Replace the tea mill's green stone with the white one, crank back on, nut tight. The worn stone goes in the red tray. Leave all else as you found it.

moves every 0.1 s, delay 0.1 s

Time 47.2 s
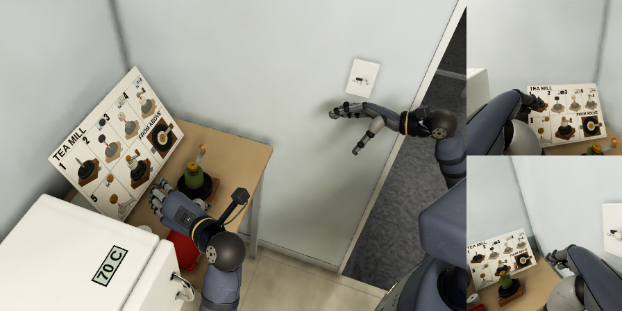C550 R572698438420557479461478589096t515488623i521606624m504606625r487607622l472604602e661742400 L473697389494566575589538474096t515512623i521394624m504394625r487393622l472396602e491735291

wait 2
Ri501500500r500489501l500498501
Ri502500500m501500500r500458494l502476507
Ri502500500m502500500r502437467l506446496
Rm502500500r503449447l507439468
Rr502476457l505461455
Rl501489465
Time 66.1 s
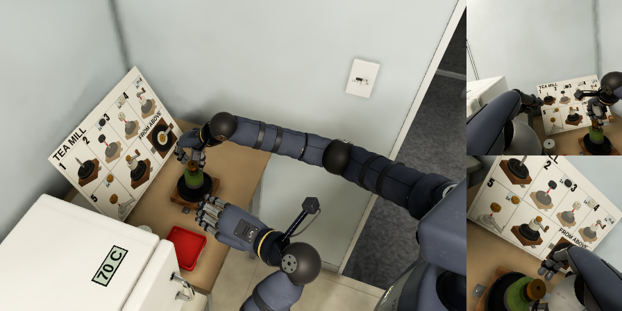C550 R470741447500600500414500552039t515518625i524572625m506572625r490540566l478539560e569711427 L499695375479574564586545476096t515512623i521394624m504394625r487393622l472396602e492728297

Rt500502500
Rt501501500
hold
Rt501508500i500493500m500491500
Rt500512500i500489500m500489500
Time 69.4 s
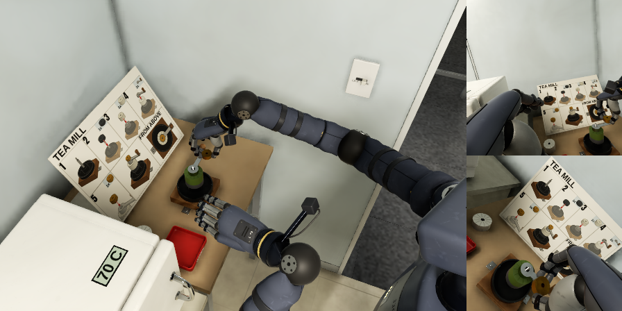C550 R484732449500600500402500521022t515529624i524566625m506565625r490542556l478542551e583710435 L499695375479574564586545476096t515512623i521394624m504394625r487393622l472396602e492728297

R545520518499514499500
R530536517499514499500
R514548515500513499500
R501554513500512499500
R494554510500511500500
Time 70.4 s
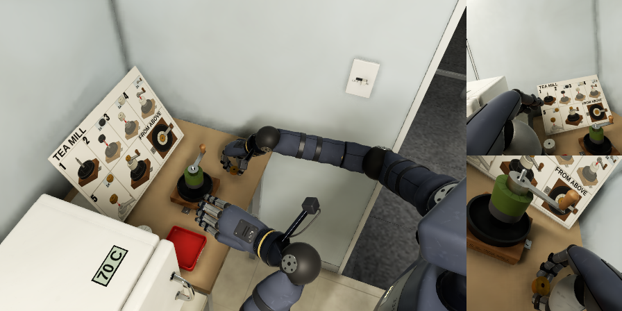C550 R501770462501600499417501556022t515529624i524566625m506565625r490542556l478542551e600725433 L499695375479574564586545476096t515512623i521394624m504394625r487393622l472396602e492728297

hold
hold
hold
R500500500500501500500t500513497i499494499m500493498
Rt500504499i500498499m500498499
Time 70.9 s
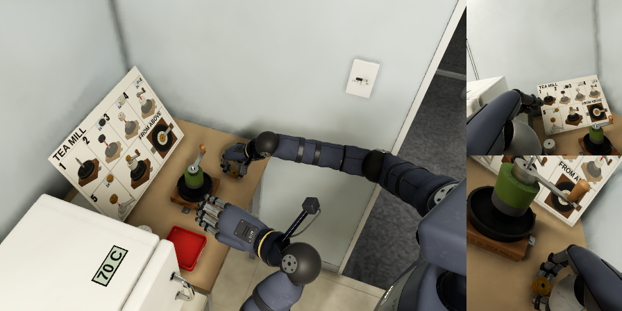C550 R501773462500600500417500556022t515529624i524565625m506566625r490543556l478542550e600726432 L499695375479574564586545476096t515512623i521394624m504394625r487393622l472396602e492728297

Rt500499500i500501500m500501500
Rt500498500i500502500m500502500
Rt500497500i500504500m500503500
R500497500t500496500i500505500m500504500
R500482500t500489500i500511500m500511500r500498504l500498504
R499465498500499500500r500499503l500499503
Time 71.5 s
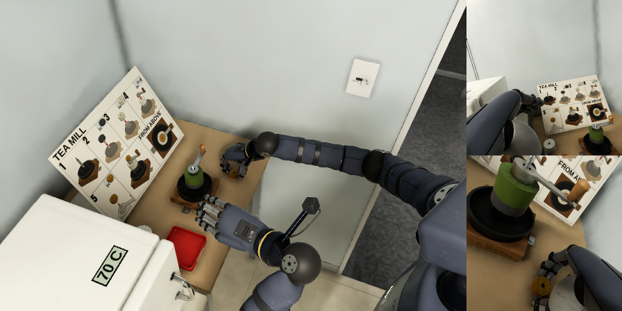C550 R501773462501600500418501557030t514525624i524570625m506569625r490543556l478542550e600726432 L499695375479574564586545476096t515512623i521394624m504394625r487393622l472396602e492728297

R497453493r500498507l501498506e498483510
R495448487500499500500r500499504l500499503
R494446484500498500500t501499500
R493446484r500500502l500500502
R490447483
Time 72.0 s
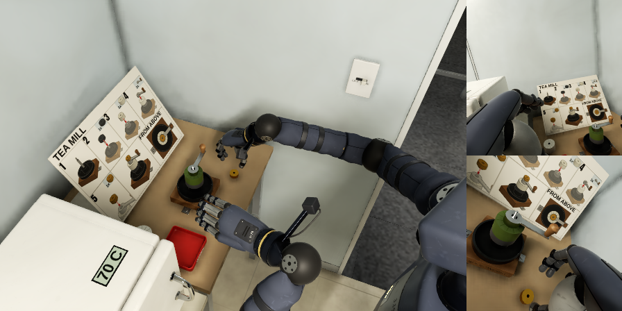C550 R499750458500600500417500555049t515515624i524579625m506579625r490540562l478539556e598719436 L499695375479574564586545476096t515512623i521394624m504394625r487393622l472396602e492728297

R484451482499498500500r500500502
R469469483r500500502l501500502
R455489485500498499500r500500502
R449507487500498499500
R452517490
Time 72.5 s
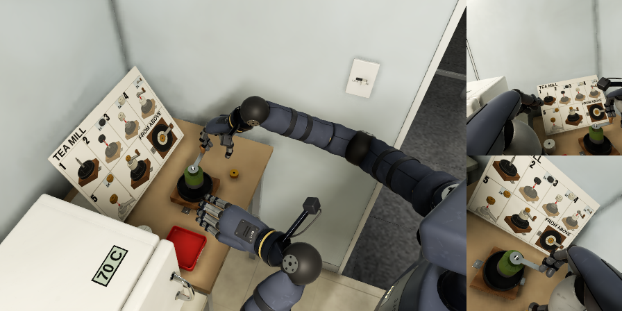C550 R487730449501600499415501553049t515515624i524579625m506579625r490540565l479539559e582711435 L499694375479574564586545476096t515512623i521394624m504394625r487393622l472396602e492728297

R466526492
R481530494501499501500
R493529497
R498524500
R500514500
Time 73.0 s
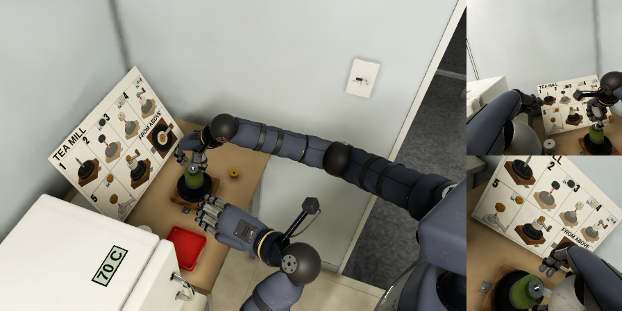C550 R471742445501600500414501551049t515515624i524579625m506579625r490540566l479539559e570713426 L499695375479574564586545476096t515512623i521394624m504394625r487393622l472396602e492728297

R500505500
hold
hold
R500500500500501500500t500504500i500496500m500496500
Rt500512500i500488500m500488500
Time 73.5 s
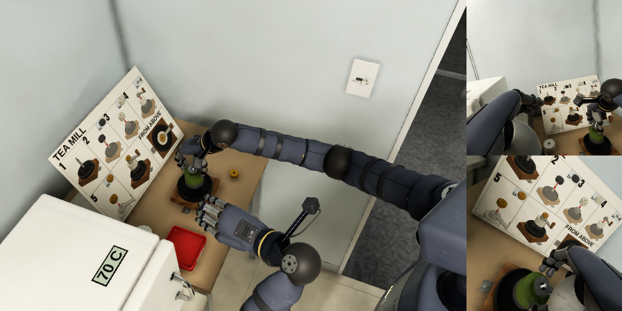C550 R471746445500600500414501551049t515515624i524579625m506579625r490540566l479539559e570714426 L499695375479574564586545476096t515512623i521394624m504394625r487393622l472396602e492728297

Rm500488500
Rt500511500i500489500m500488500
Rt500503500i500496500m500495500
Rt500500499i499500500m500499499
Rt501509498i499497499m500496498r500500499l500500499
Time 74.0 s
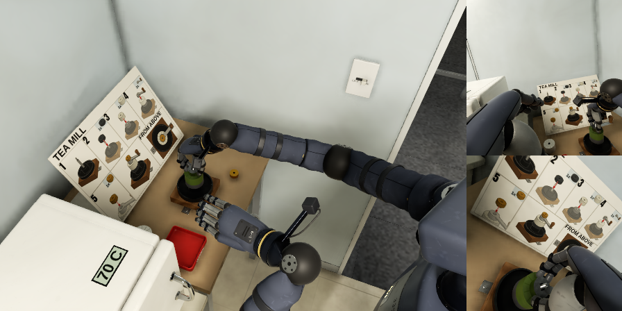C550 R471746445501600500415501552027t515525625i524566625m506567626r490540566l479539559e570714426 L499695375479574564586545476096t515512623i521394624m504394625r487393622l472396602e492728297

Rt501518495i499493498m500492496r500500497l500500497
Rt502524493i499489497m500488496
R501499500r500500497
R500494500t502523493i498488497m500487496r500500497l501501498e501494504
R500488500m499487495l501501498e500493504
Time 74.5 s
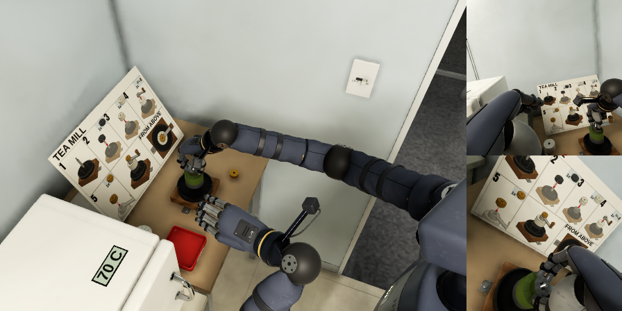C550 R471746445501600500415501552024t515528624i524566625m506567626r490540562l479539557e570714426 L499695375479574564586545476096t515512623i521394624m504394625r487393622l472396602e492728297

R500481500r500500497l501501498
R501478501t502523492r500500497l500500498
R505477509499502501500
R510481521498506501500r499501497l500500498
R515492535497510502500
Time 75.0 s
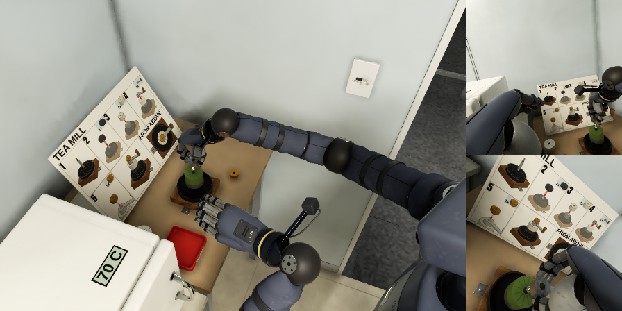C550 R472736448500600499416500554023t515528624i524566625m505566626r491540558l479540553e570710428 L499695375479574564586545476096t515512623i521394624m504394625r487393622l472396602e492728297

R519505543497513502500
R521517545497515502500i498488496r500501499l500501499
R519525540496516503500
R516534533496516503500
R512542526497515503500r500502499
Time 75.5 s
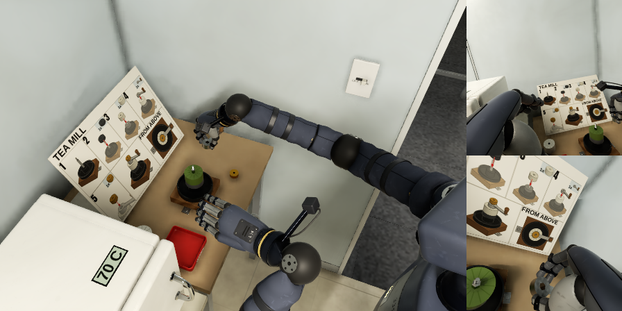C550 R481743469494600492432502574023t515528624i524566625m505566626r490542556l478541551e576711432 L499695375479574564586545476096t515512623i521394624m504394625r487393622l472396602e492728297

R510546521497515503500
R509547517497514503500e502512495
R506541511498510502500
R504532506500506501500
R501525502
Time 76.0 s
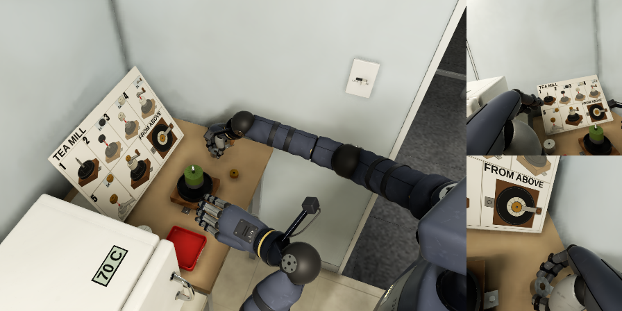C550 R486766478488599489451504587023t515528624i524566625m505566626r490543556l478542551e578718429 L499695375479574564586545476096t515512623i521394624m504394625r487393622l472396602e492728297

R501519501500501500500
R500511500
hold
hold
Rt501517495i499491498m500491497
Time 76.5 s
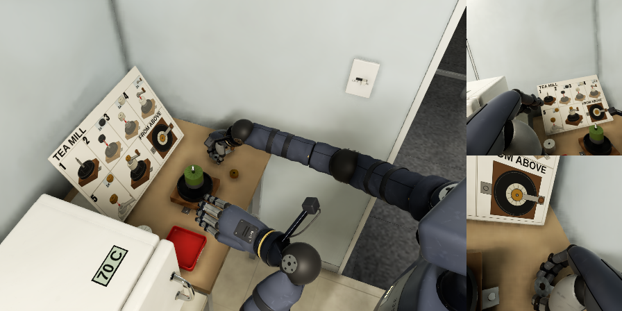C550 R486773479487599489452504588023t515527624i524565625m505566625r490543556l478542551e576720427 L499695375479574564586545476096t515512623i521394624m504394625r487393622l472396602e492728297

R500500500500501500500t500506499i500497499m500497499
Rt500499500i500501500m500501500
R500500499500500500500t500498500i500502500m500502500
Rt500497500i500503500m500503500
R500497500t500496500i500504500m500504500
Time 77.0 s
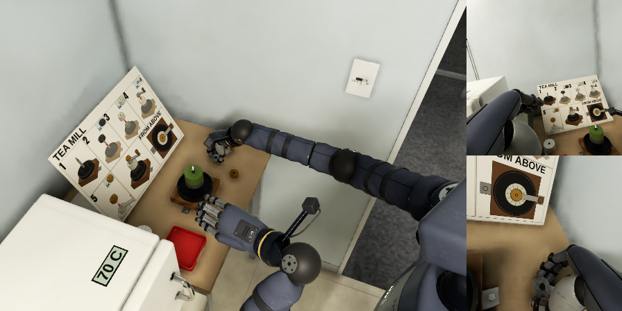C550 R486773479487599489453503588028t515525624i524567625m505568626r490543556l478542551e576720427 L499695375479574564586545476096t515512623i521394624m504394625r487393622l472396602e492728297

R500482500t500489500i500512500m500512500r500498504l500499502
R500464500500501502500t500482500i499519500m501519500l500498505
R500452498499503506500t500482500i499518500m501518500r500498507l500499504
R500447496497506510500r500500504
R499445493496508512500i500505500r500500502l500500502
